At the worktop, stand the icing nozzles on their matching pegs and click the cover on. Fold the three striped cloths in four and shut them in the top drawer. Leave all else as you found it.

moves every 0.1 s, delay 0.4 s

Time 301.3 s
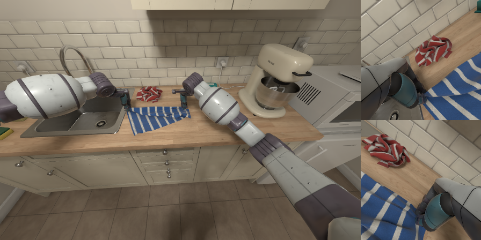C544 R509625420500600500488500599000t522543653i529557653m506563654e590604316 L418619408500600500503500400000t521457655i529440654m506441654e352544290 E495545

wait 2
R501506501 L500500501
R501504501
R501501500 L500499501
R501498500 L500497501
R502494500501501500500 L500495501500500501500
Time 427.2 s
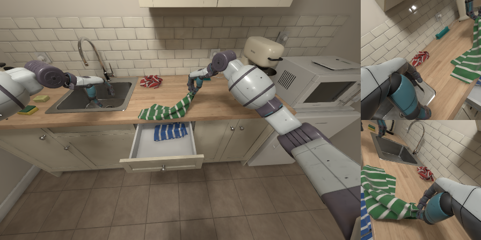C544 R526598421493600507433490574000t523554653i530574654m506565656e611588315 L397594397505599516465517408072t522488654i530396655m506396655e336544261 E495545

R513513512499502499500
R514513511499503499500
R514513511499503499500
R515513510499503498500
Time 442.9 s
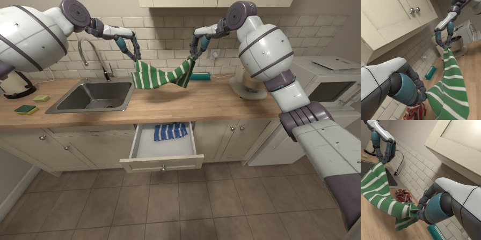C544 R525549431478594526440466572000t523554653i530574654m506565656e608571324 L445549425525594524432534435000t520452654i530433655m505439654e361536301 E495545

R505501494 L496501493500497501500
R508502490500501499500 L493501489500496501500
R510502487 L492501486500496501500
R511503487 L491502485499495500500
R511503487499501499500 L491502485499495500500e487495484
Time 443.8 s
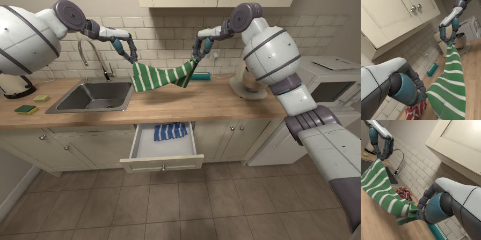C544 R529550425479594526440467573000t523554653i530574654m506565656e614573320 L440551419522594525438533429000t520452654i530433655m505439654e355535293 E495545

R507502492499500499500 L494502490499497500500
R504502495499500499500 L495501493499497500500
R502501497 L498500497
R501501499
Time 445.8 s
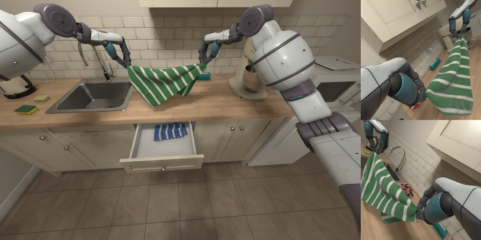C544 R535552418481595525441469575000t523554653i530574654m506565656e620575315 L435552411518595525444531423000t520452654i530433655m505439654e349534286 E495545

hold
hold
hold
hold
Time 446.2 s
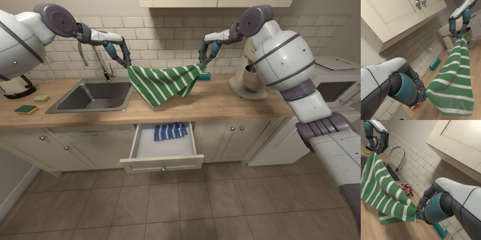C544 R535552418481595525441469575000t523554653i530574654m506565656e620575315 L435552411518595525444531423000t520452654i530433655m505439654e349534286 E495545

hold
hold
hold
hold
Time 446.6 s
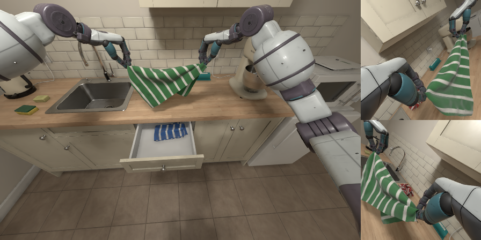C544 R535552418481595525441469575000t523554653i530574654m506565656e620575315 L435552411518595525444531423000t520452654i530433655m505439654e349534286 E495545

hold
R500504502499501500500 L499505502500500501500
R499510505 L499510505499499501500
R499516507499502499500 L499516508499498501500
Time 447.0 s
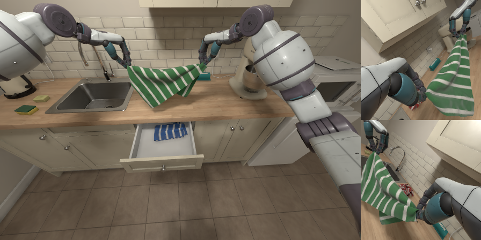C544 R535552418481595525441469575000t523554653i530574654m506565656e620575315 L435552411518595525444531423000t520452654i530433655m505439654e349534286 E495545

R498519509498502498500 L500519511498498501500
R498520510498502498500 L500520512498498501500e505501507
R498520511498503499500 L499520512498498501500
R499520510498503499500 L499519511499498502500
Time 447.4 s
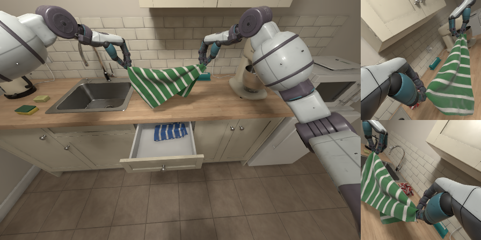C544 R535555419481595524442470575000t523554653i530574654m506565656e619576315 L435555413517595524445530422000t520451654i530433655m505439654e350535287 E495545

R499519510499503499500 L499520511498498502500
R499518510499502499500 L499519513498497501500
R499518511498502499500 L499518514499498501500
R499518512499502498500 L499518514499498501500
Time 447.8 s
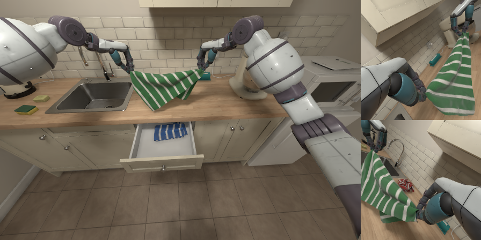C544 R535563423484596521444473579000t523554653i530574654m506565656e617578316 L434563417515596522446527420000t520451654i530433655m505439654e352536290 E495545

R498517511499502499500 L500518513499498501500
R499517511499502499500 L499518514499498501500
R499516512 L499517515499498501500e509502510
R498516512499501499500 L500517515499498501500
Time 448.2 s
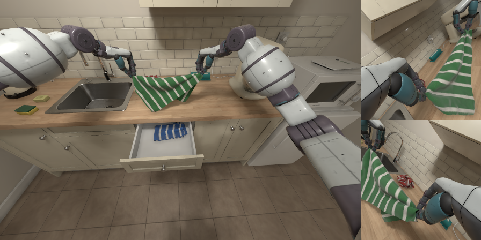C544 R535570427486597519446476581000t523554653i530574654m506565656e615580317 L434570422513597520448524418000t520451654i530434655m505439654e355538293 E495545

R498516512499502499500 L500517515
R499517512499502499500 L499518515499499501500
R499516512499502499500 L499517516499498501500
R499516512499502499500e494500504 L499516516499498501500
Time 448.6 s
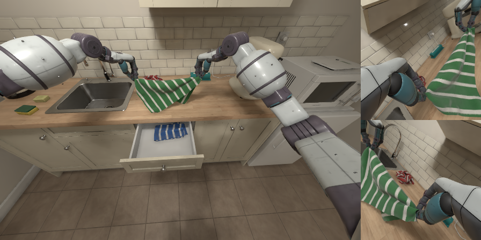C544 R534578433488598518448478582000t523554653i530574654m506564656e611581318 L434579429511598518451521416000t520451654i530434655m505439654e360541299 E495545

R498516512 L500517515499498501500
R499516511499501499500 L499517515499498501500
R499516511499502499500 L500517515
R499516511499502499500 L499518514499499501500e512504511
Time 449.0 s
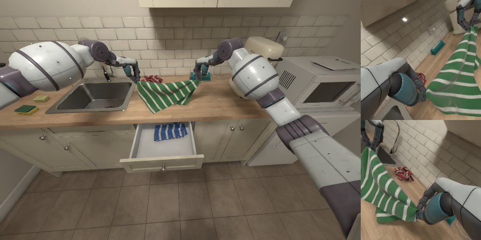C544 R534585438490598516450481584000t523554653i530574654m506564656e608582320 L434586435509598517452519414000t520451654i530434655m505439654e365544304 E495545

R498517510499502499500 L500518514499499501500e513503511
R499516510500502499500 L499516515500498501500
R499516510500502500500 L499518514
R499518510500502500500 L499519514499499501500
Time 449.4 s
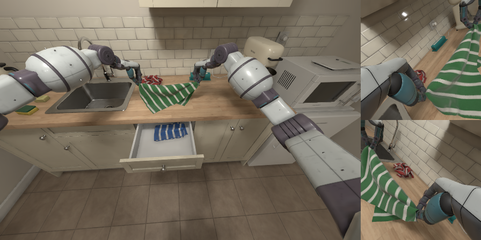C544 R533592443491599514452483586000t523554653i530574654m506564656e604583322 L433594441508599515453517413000t520451654i530434655m505439654e370546308 E495545

R499516511500502499500 L500518514499499501500
R499514510500502499500 L500516514
R499513508499502500500 L499515512500499501500
R499511505499502500500 L499511509
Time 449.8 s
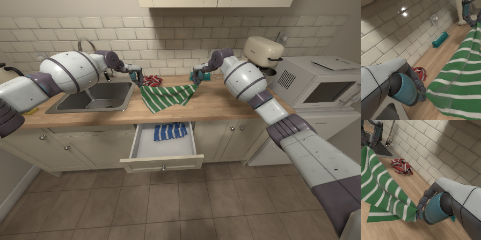C544 R533600447492599513454485587000t523554653i530574654m506564656e601584323 L433601447507599514455516412000t520451654i530434655m505439654e376549313 E495545

R500507504 L500507506500499500500
R500504502 L500504503
L500501501
hold
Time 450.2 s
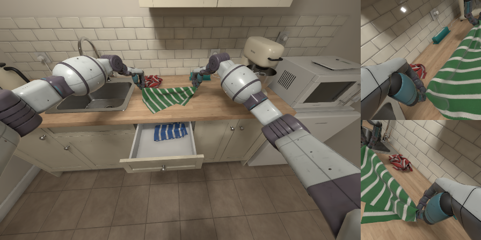C544 R533605450493599512456486589000t523554653i530574654m506564656e598585323 L433607452506599513456514412000t520451654i530434655m505439654e381552315 E495545

hold
hold
hold
hold
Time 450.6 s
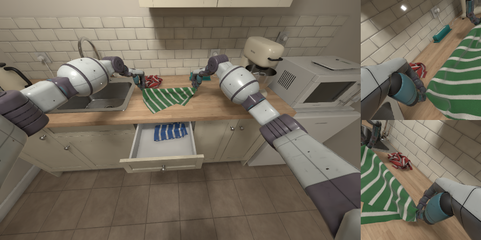C544 R533607452494599512457486589000t523554653i530574654m506564656e597585324 L433609454506599513456514411000t520451654i530434655m505439654e383553317 E495545

Lt502490496i500504498m501498499
Lt501509499i500488500m501484500
Lt501525500i500478501m501470501
Lt501529500i500473500m500474501
Lt500522500m500482500
Lt500509499m500491499
hold
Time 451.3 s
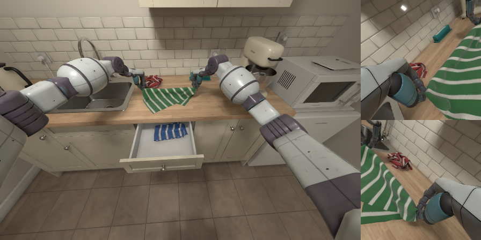C544 R533607452494599512457486589000t523554653i530574654m506564656e597585324 L433609454506599513456514411013t521458653i530424655m506425654e383553317 E495545

Lm500497500
hold
hold
hold
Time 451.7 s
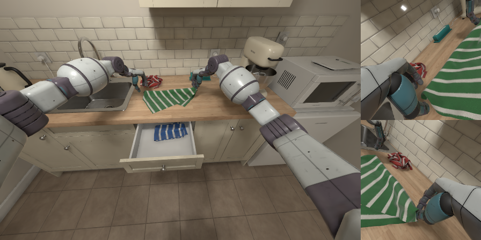C544 R533607452494599512457486589000t523554653i530574654m506564656e597585324 L433609454506599513456514411053t521479653i530405655m506406654e383553317 E495545

L499496497499499501500
L498492493
L499488488498498501500
L500489483498497501500e485487492
L503492480498496501500e484487491
L507498478497495500500e485491490
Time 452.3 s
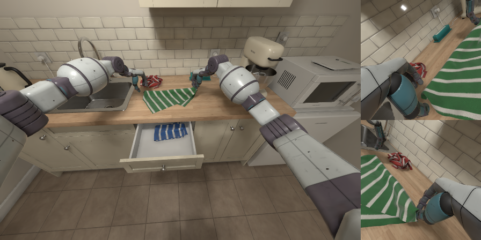C544 R533607452494599512457486589000t523554653i530574654m506564656e597585324 L433608453505599512457513411054t521479653i530405655m506405654e382551316 E495545

L515502476497495500500e488494491
L521505474497495501500e489495491
L526506473497494501500e492496493
L527508473497494500500e495497496
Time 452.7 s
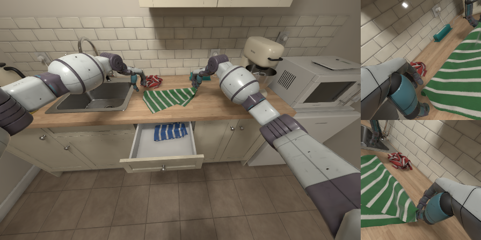C544 R533607452494599512457486589000t523554653i530574654m506564656e597585324 L433605446503599510461510408054t521479653i530405655m506405654e375547312 E495545

L527507475498494500500
L526509477497494501500
L523511480497496501500
L520510483498497500500
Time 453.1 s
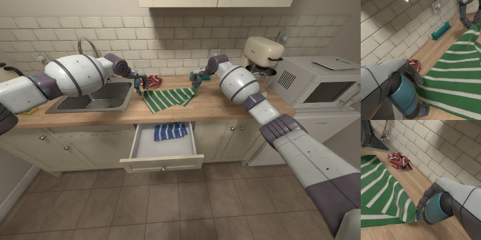C544 R533607452494599512457486589000t523554653i530574654m506564656e597585324 L441607436502600507468507405054t521479653i530405655m506405654e372545310 E495545

L517513485498498500500
L516515486498498500500
L514516489498498500500e504504503
L512515491499498500500
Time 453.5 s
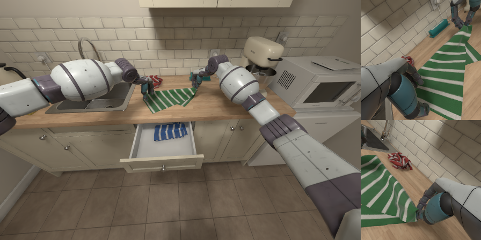C544 R533607452494599512457486589000t523554653i530574654m506564656e597585324 L452611425500600503476503403054t521479653i530405655m506405654e371546309 E495545

L508512494499499501500
L505510496499499501500
L503504498
hold
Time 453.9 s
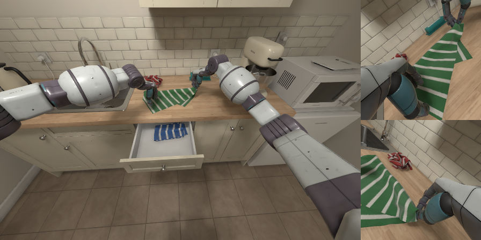C544 R533607452494599512457486589000t523554653i530574654m506564656e597585324 L458617419500600501480501402054t521479653i530405655m506405654e373548310 E495545

L500500500
hold
hold
L500502500
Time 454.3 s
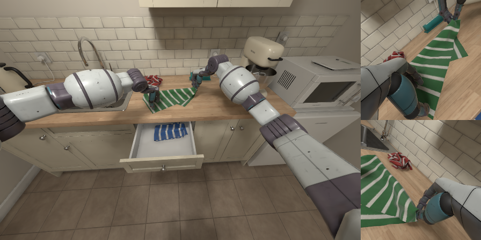C544 R533607452494599512457486589000t523554653i530574654m506564656e597585324 L460620417499600500481500402054t521479653i530405655m506405654e374549311 E495545

L500504501
L499506501500500499500
L499508501
L498509500
L499509501
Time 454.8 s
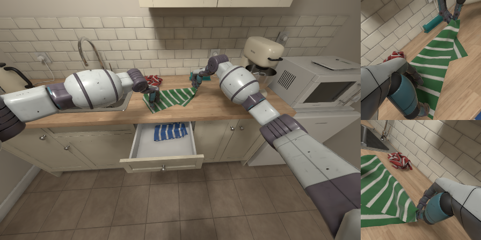C544 R533607452494599512457486589000t523554653i530574654m506564656e597585324 L460621417499600500481500402054t521479653i530405655m506405654e374550311 E495545

L499507501
L499506501
L499505500
L500504500
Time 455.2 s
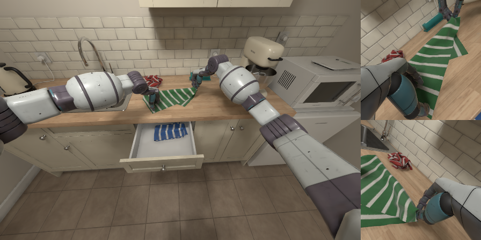C544 R533607452494599512457486589000t523554653i530574654m506564656e597585324 L460624418500600500481500402054t521479653i530405655m506405654e374552310 E495545

L500503500
hold
Lt500500501
hold
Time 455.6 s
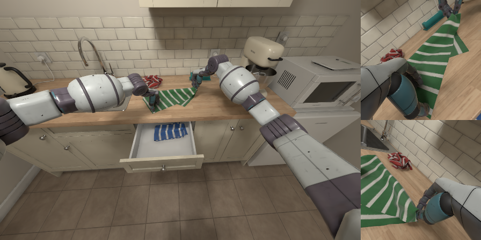C544 R533607452494599512457486589000t523554653i530574654m506564656e597585324 L459626418500600500481500402054t521479653i530405655m506405654e374553310 E495545

Lt500498501i500502500m500502500
Lt500495500i500506500m500505500
hold
Lt500494500i500506500m500505500
Li500506500m500505500
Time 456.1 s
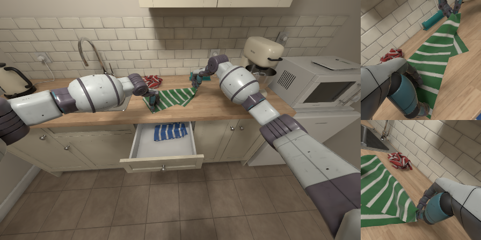C544 R533607452494599512457486589000t523554653i530574654m506564656e597585324 L459626418500600500481500402054t521479653i530405655m506405654e374553311 E495545

Lt500495500i500506500m500505500
Lt501495500i500506500m500505500
Lt501494500i500506500m500505500
Lt501494500i500506500m500505500
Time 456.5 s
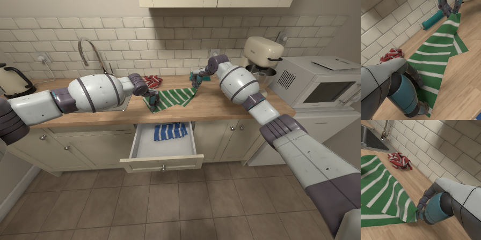C544 R533607452494599512457486589000t523554653i530574654m506564656e597585324 L459626418500600500481500402043t521475654i530412655m506412654e374553311 E495545

Lt500494500i500506500m500505500
Lt500493500i500507500m500505500
Lt500493500i500507500m500505500
Lt500493500i500507500m500505500
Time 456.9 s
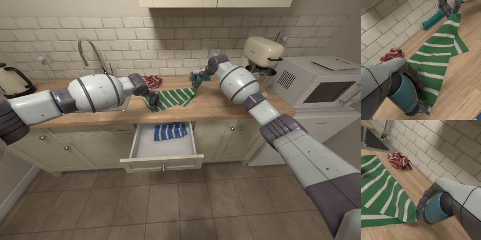C544 R533607452494599512457486589000t523554653i530574654m506564656e597585324 L459626418500600500481500402032t521471654i530420655m506418655e374553311 E495545

Lt501493499i500507499m500505500
Lt501493499i500507499m500505500
Lt501493500i500507500m500505500
Lt500495500i500505500m500505500
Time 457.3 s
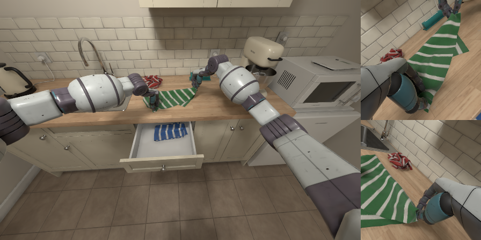C544 R533607452494599512457486589000t523554653i530574654m506564656e597585324 L459626418500600500481500402019t521464654i530427655m506424655e374553311 E495545

Lt500495500i500506499m500505500
Lt500494500i500505499m500505500
Lt500494500m500505500
Lt500498499m500506499
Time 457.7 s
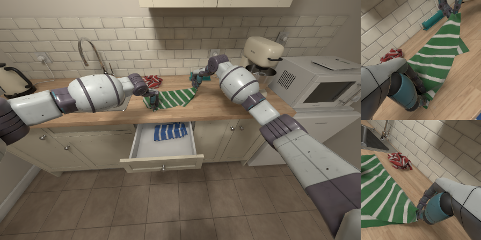C544 R533607452494599512457486589000t523554653i530574654m506564656e597585324 L459626418500600500481500402007t521458654i530434655m506429655e374553311 E495545

Lt500496499m500501500
Lt501490498i500507498m500502499
Lt502484496i499510496m500502498
Lt502481494i499512495m500504497
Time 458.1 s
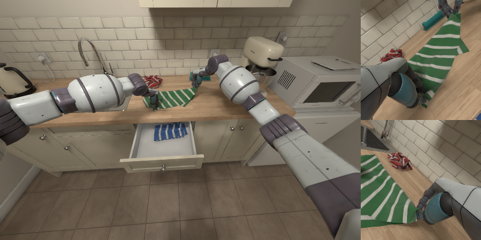C544 R533607452494599512457486589000t523554653i530574654m506564656e597585324 L459626418500600500481500402000t521455654i530436655m506436655e374553311 E495545

Lm500504498
hold
Li499511496
hold
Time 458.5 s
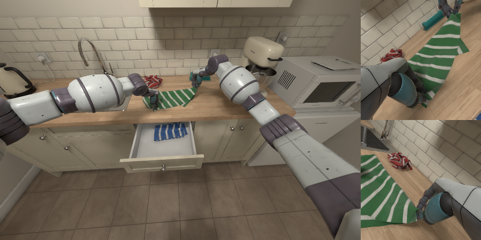C544 R533607452494599512457486589000t523554653i530574654m506564656e597585324 L459626418500600500481500402000t521454654i530438655m506438654e374553311 E495545

hold
R500500500 L499502500
R500499500 L499499500
R500498499501500500500 L499496500e498494500
R500496498 L500492500501501500500
R500495497 L500488500
R500493498 L500486500501501499500
R500493499501500500500 L499486500501501499500
